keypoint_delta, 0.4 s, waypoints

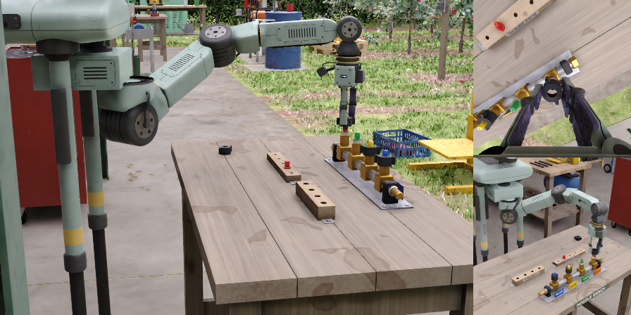R 306 371 1849, 0 100 0, 38 0 93, 33. Base. Camera 518, 0 26 97, 100 1 0

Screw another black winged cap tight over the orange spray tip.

R500527500506501510496501492 B500500500
